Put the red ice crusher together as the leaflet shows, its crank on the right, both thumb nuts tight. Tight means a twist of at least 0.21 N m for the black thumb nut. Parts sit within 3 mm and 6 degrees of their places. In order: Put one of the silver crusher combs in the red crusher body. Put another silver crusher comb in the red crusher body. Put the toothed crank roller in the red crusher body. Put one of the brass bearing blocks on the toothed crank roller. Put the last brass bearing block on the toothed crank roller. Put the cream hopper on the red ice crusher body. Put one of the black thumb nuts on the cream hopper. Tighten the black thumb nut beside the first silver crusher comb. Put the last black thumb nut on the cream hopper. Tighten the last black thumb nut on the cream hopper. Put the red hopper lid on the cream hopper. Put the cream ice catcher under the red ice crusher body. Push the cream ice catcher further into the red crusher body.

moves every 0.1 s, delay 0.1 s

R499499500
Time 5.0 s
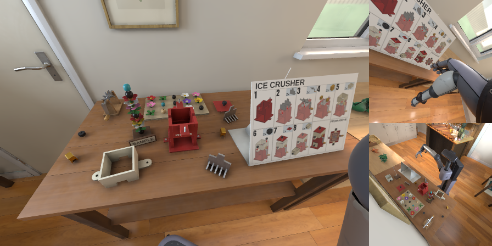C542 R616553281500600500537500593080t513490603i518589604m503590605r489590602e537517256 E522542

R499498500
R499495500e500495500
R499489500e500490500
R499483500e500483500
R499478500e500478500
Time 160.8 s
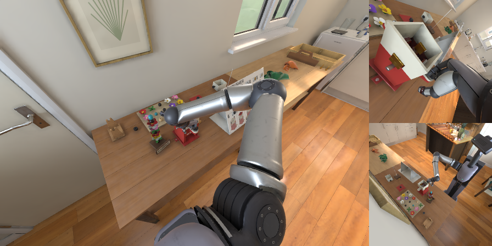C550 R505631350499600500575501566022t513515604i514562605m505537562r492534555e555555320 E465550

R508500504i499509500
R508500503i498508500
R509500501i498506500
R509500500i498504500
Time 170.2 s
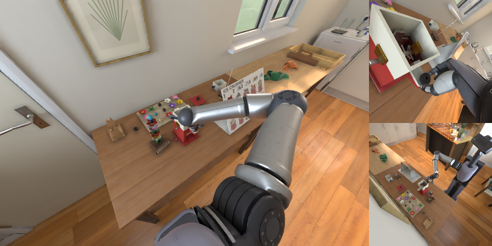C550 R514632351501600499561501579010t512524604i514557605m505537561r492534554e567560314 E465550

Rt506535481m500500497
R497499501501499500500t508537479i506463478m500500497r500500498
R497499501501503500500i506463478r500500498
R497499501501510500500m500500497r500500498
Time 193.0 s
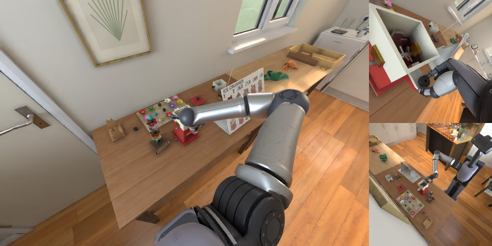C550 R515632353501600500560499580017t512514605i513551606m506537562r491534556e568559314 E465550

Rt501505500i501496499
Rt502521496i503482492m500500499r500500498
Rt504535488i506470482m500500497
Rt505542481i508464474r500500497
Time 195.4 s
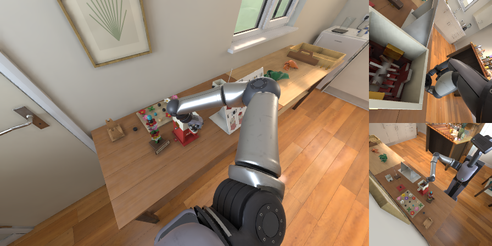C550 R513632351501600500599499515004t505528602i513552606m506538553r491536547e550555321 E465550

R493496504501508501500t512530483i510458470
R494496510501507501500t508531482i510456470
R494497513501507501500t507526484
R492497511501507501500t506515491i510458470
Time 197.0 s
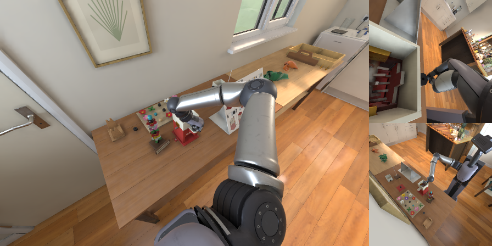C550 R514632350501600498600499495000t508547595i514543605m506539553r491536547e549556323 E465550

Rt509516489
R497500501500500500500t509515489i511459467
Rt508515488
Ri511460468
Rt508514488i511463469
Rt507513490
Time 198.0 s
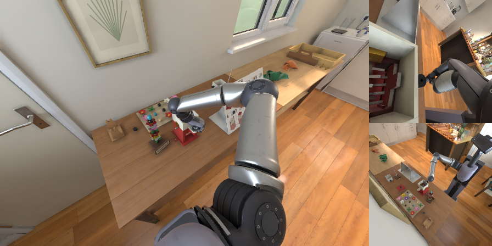C550 R516633349502600498600498494000t508549592i515535602m506539553r491536547e549556322 E465550

Rt502483509i504502498m500500503r500498505
Rt499468512i501527503m500499505r500499506
Rt499467511i501530503m500499507r500500506
Rt499476505i497527501m500499506r500499505
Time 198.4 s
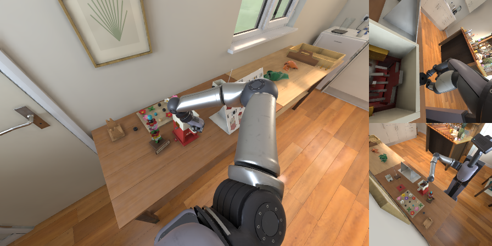C550 R515632349501600498600499495008t507525604i518555605m506537558r491535553e550556322 E465550

Rt503488501i497513500
Rt504496500i498501500m500500502
R500499499501498500500t503500500i498496500
R496498503502483501500t502501500i498495500
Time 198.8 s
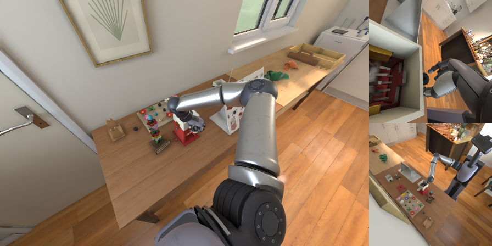C550 R515632349501600499600499496023t510515605i515565605m506537562r491533556e550556322 E465550

R492497508502465502500
R492496508501451501500t501501500e519496492
R494497504501445501500t501501500e527500489
R498498500500443500500e536506485
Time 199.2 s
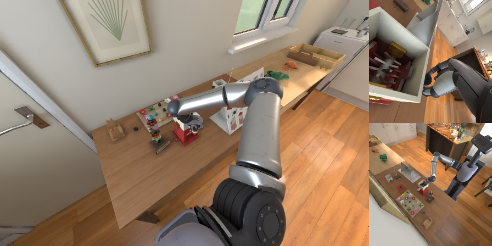C550 R513632352500600500592500540022t511515605i513563605m506537562r491533556e555554320 E465550

R499499499500445500500t501501500i499499501
R499499498500459500500
R498499499501477500500
R498499499
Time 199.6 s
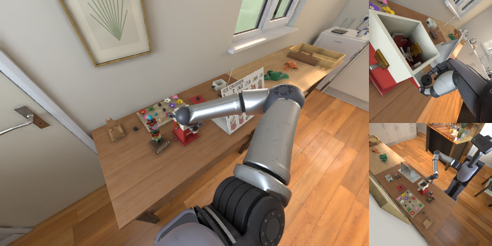C550 R512631352500600500560500580020t512516605i513562606m506537562r491533556e565557315 E465550

hold
hold
R500499499500500500500
hold
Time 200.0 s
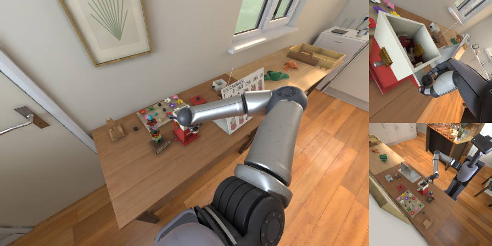C550 R513631352500600500559500580020t512516605i513562606m506537562r491533556e566557314 E465550

hold
Rt500505500i500494500
Ri500493500
Rt500506500i500493500
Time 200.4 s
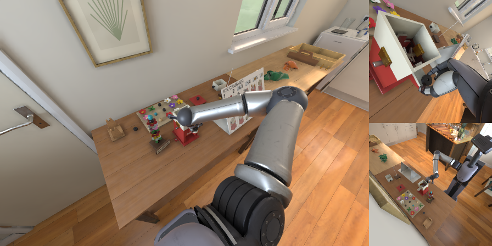C550 R513631352500600500559500580015t512520605i512559606m506537562r491533556e566557314 E465550

Rt500505500i500498499
Rt500505500
Rt501507498i502487497r500500499
Rt503523491i505470489m500500498r500500498
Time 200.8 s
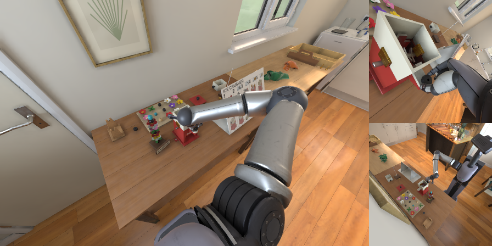C550 R513631352500600500559500580012t512523605i512559606m506537562r491533556e566557314 E465550

Rt505536481i509458477m500500497
Rt505540477i509456473r501500497
Rm500500497
R501499498500501500500r500500498
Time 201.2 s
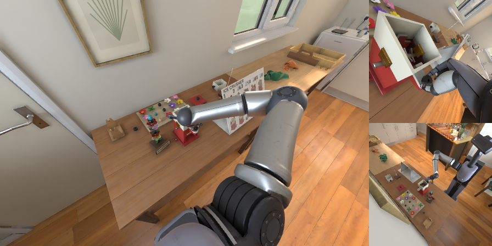C550 R513631352500600500559500580009t513525604i513557606m506537559r492533553e566557314 E465550

R501499498500507500500m500500497r500500498
R501499498500514500500r500500498
R501500498499519499500
R501500498499521500500i509457472m500500498r500500498
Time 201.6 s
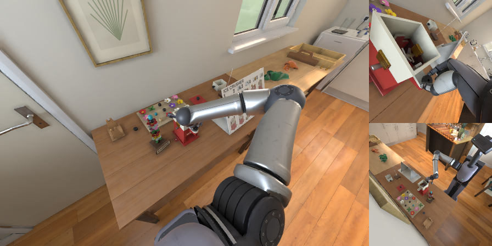C550 R513631352500600501568500573008t512525604i513557606m506537556r492533551e563556316 E465550

R501499498499522500500
R502499497500522500500
R502499497500522499500t510538478i508457473m500500498r500501498e486500507
R502499496500521499500
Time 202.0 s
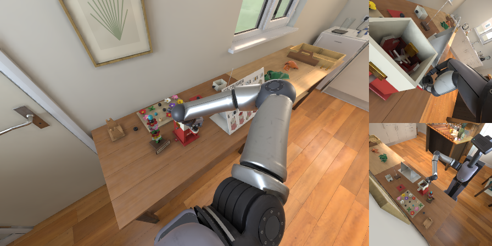C550 R513631352500600501585500553008t506526603i515556605m506537554r492534548e558554318 E465550

R502499496499518500500
R502499495499514500500t514538477m500501499r500501499
R502499495499510500500
R502499495500509499500
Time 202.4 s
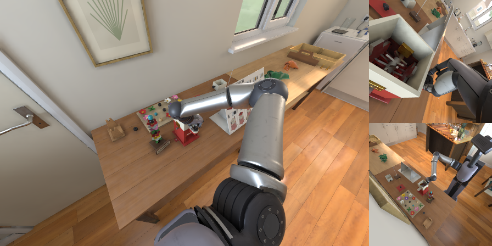C550 R513631352500600500592500540008t505526603i515556605m506538553r492535547e555554319 E465550

R502499495500508500500t517538477i507459474r500501500
R502499495500508500500
R502499495499508500500
R502499495499508500500
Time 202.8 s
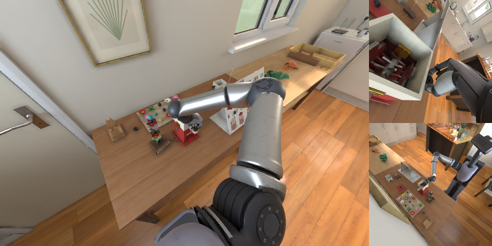C550 R513631352500600501595500532008t507526603i515556605m506538553r492536547e553554319 E465550

R501499495499508500500t517539476
R501499495499508500500
R501499495499509499500
R501499495499509499500
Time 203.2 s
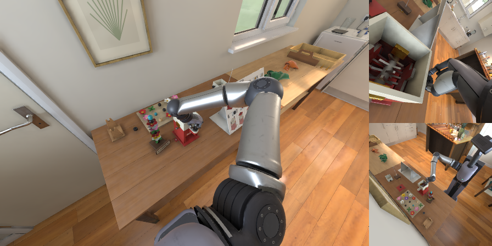C550 R513631352500600500597500524009t511525604i515556605m506538553r492536547e552554320 E465550

R501499495500513500500
R501499495500517500500
R501499495500521500500
R500499494499521500500e493505504
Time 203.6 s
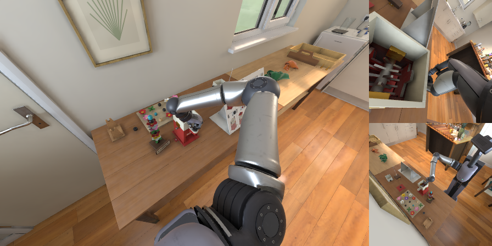C550 R513631352500600501600500507009t512526604i515556605m506538553r492536547e550554320 E465550

R500499494499516500500
hold
Rt513539476i509459475
hold
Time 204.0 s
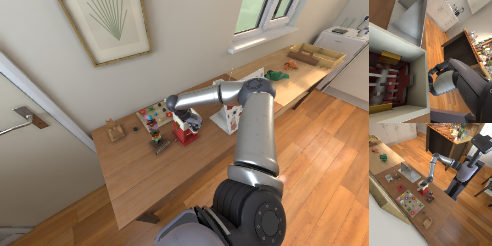C550 R513632352500600500600500497009t513525604i515556605m506538553r492536547e548555321 E465550

hold
R498498496500500500500t497531480i508459474
Rt493501501i507469478
Rt493495507i507473480
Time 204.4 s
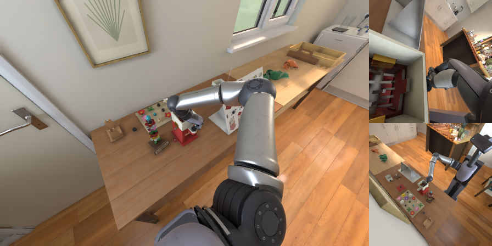C550 R513632352501600500600499497000t524559586i514543602m506538553r492536547e546555321 E465550

Rt493495506
R489496496i507471479
Rt493497503
Rt494497503i507471479
Rt494491506i504480486m500500501r500500501
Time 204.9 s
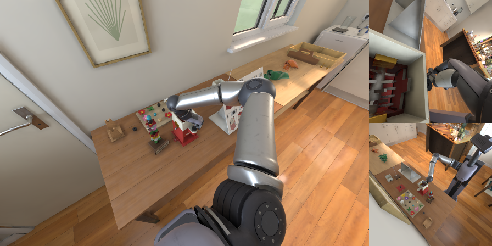C550 R514632352501600501600499497000t524558588i514544603m506538553r492536547e547555321 E465550

Rt493474514i500500498m500499505r500499504
Rt491460516i498518501m499499506r500497506
Rt491459515i497520501m499499507r500498506
Rt492460510i498517501r500499505
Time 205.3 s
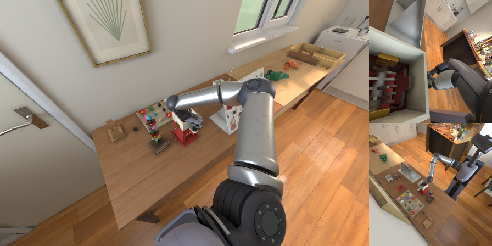C550 R514632352501600501600499496000t522547595i512562604m505537560r492533553e547555321 E465550

Rt490454510i499509501m500499503
Rt488449507i500501500m500500502
Rt486446505
Rt484445504i500497500
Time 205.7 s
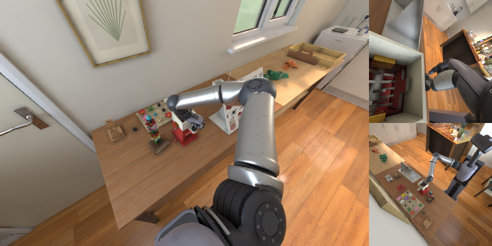C550 R514631353501600501600499496000t522542597i512567605m505536562r492534555e547555321 E465550

R487498497t483446503i501498500
R486489496499500501500i501498501
R485476495t483449502e498484495
R484456494t484452502e497468489
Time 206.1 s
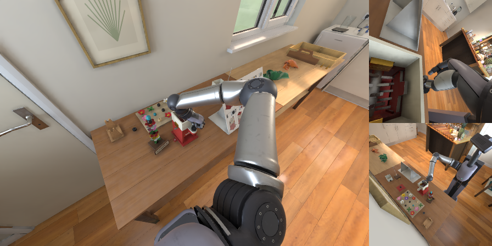C550 R514630352501600500600499494003t521535600i513565605m505537562r492534555e546554320 E465550

R482437493t483457500e495454483
R496441497t499500500e496455480
R505450501t505517502e496460480
R505467502t507519503e496473485
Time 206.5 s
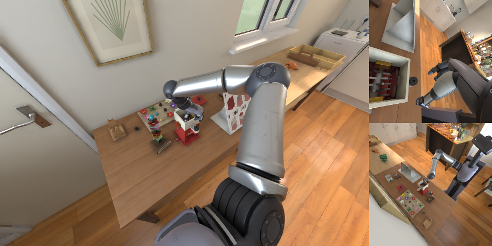C550 R513611352500600500600500496036t508502604i513564606m505537562r492534555e548540316 E465550

Re496485491
hold
hold
R500499499
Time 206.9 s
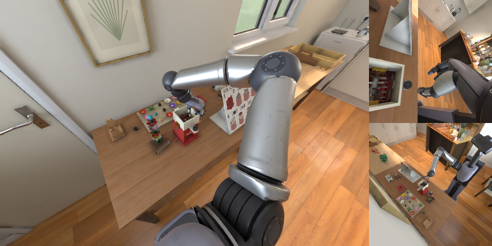C550 R513606352500600500600500496024t512513605i513564606m505537562r492534555e547536313 E465550

hold
B500498502
B499493509
B498484520
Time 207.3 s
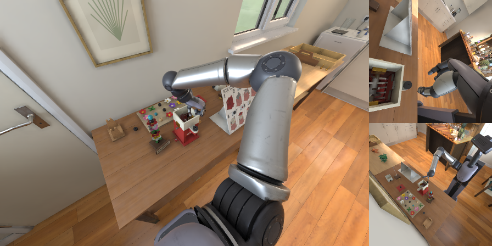C550 R513606352500600500600500496024t513514605i513564606m505537562r492534555e547536314 E465550

B497475533
B497466544
B497458554
B497451563
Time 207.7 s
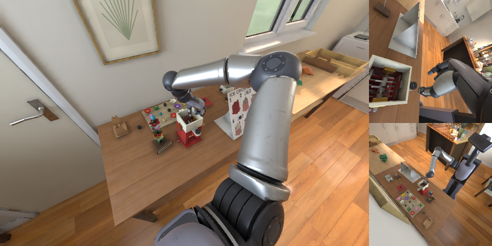C550 R513606352500600500600500496024t513514605i513564606m505537562r492534555e547536314 E465550

B497446570
B497442576
B497438580
B497436583
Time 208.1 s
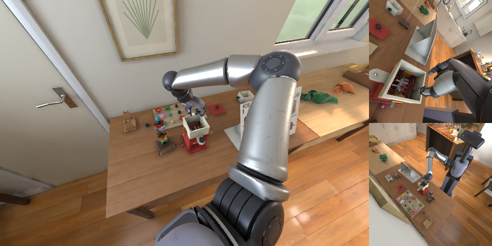C550 R513606352500600500600500496024t513514605i513564606m505537562r492534555e547536314 E465550

B497436583
B497438581
B497440578
B497444573
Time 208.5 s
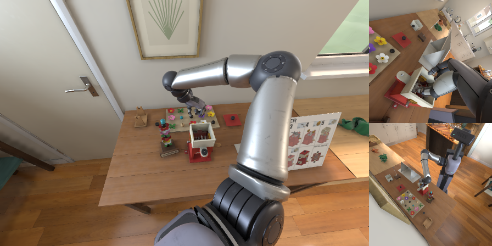C550 R513606352500600500600500496024t513514605i513564606m505537562r492534555e546536311 E465550

B497449566
B497456558
B497463549
B497471538
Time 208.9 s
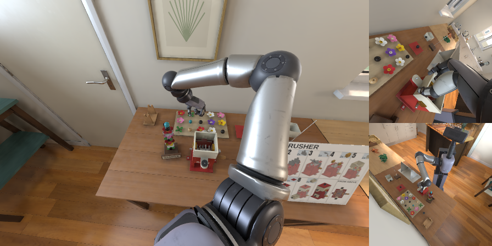C550 R512606352500600500600500496024t513514605i513564606m505537562r492534555e546536313 E465550

B498479526
B499489514
hold
hold
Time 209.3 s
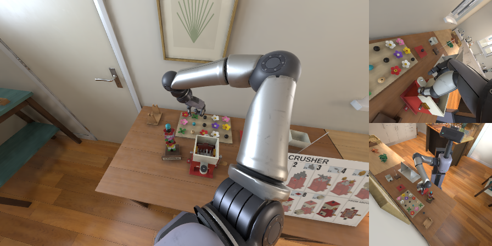C550 R512606352500600500600500496024t513514605i513564606m505537562r492534555e546536313 E465550

hold
hold
hold
hold
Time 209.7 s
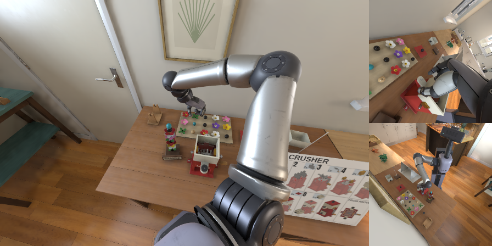C550 R513606352500600500600500496024t513514605i513564606m505537562r492534555e546536313 E465550

hold
hold
R497498501500495500500t500498500i500503500e496495498
R494497504500490500500e492490495
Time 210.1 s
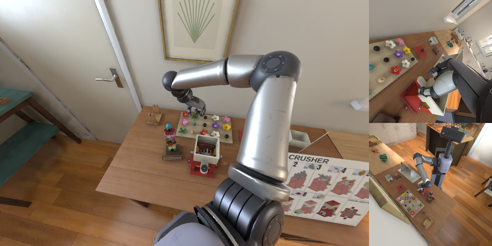C550 R513606352500600500600500498025t512513605i513566606m505537562r492534555e546536313 E465550

R490494507500484500500
R487493509500479500500
R486492510500476500500
R485492511500475500500
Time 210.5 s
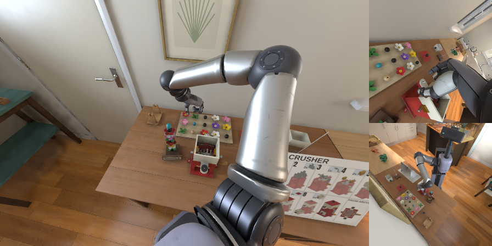C550 R509604355500600500598500518027t512512605i513567606m505537562r492534555e544533312 E465550

R485492511500475500500
R485492511501475500500e502499499
R485491511501475500500
R485491511501474500500
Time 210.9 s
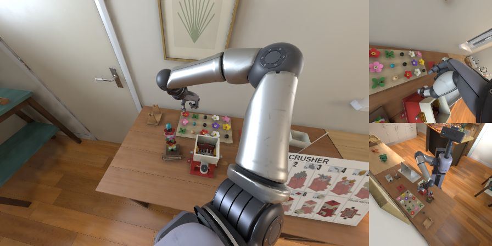C550 R505602359500600500589500545027t512512605i513567606m505537562r492534555e544532311 E465550

R485491511500474500500
R485492511500474500500
R485492511500475500500
R485492511500475500500e508503500
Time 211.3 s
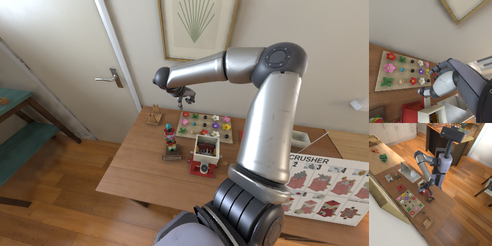C550 R500600363501600500573500569027t512512605i513567606m505537562r492534555e545531310 E465550

R484492511500475500500e508504501
R484492511500475500500e509505501
R485492511501475500500
R485492511501475500500
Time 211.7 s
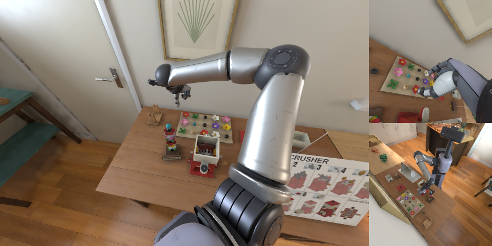C550 R495597367501600500550500587027t512512605i513567606m505537562r492534555e547533311 E465550

R485491511501474501500
R485491511500474501500
R485491511500474500500
R485492511500475500500
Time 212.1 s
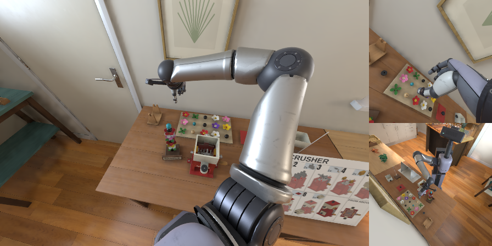C550 R489594371501600500519500598027t512512605i513567606m505537562r492534555e549534311 E465550

R485492511500475500500
R485492511500475500500e506510505
R485492511500475500500
R485494511500475500500
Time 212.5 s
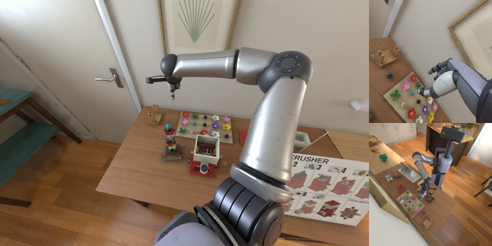C550 R485592375501600500494500600027t512512605i513567606m505537562r492534555e551536312 E465550

R485496512500475501500
R485500511500474501500
R485505511501474501500
R485511511501474500500
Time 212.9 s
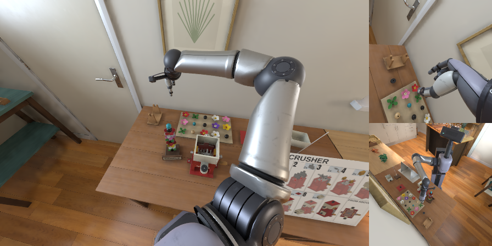C550 R480593379500600500462500593027t512512605i513567606m505537562r492534555e551540314 E465550

R485521511501475500500
R485531511500475500500
R486545511500476500500e492530516
R487557510500478500500
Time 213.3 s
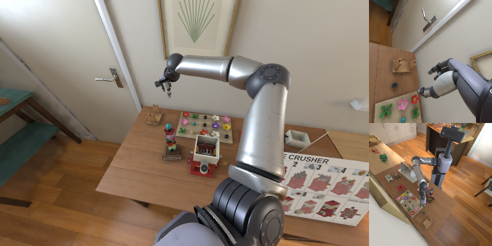C550 R476601383501600500440501580027t512512605i513567606m505537562r492534555e548546319 E465550

R489566508501481501500
R492570506501485501500
R494572504501490500500
R496573502500493500500
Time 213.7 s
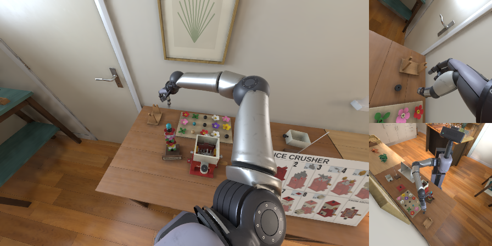C550 R473624386500600500426500568027t512512605i513567606m505537562r492534555e544557324 E465550

R497573501500496500500e484537510
R499571500e484539509
R500563499
R500551499501499500500
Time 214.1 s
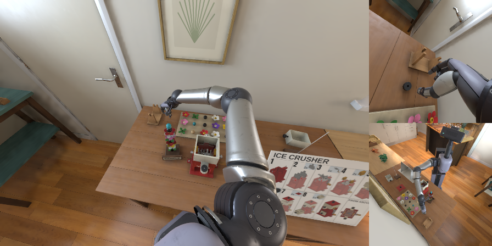C550 R472647386501600500424501565027t512512605i513567606m505537562r492534555e538569326 E465550

R500532498
hold
hold
hold
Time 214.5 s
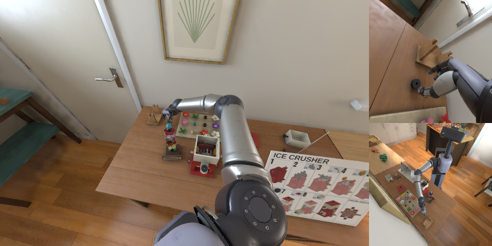C550 R472656386500600500423500564027t512512605i513567606m505537562r492534555e536574327 E465550

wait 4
R499498498
hold
hold
hold
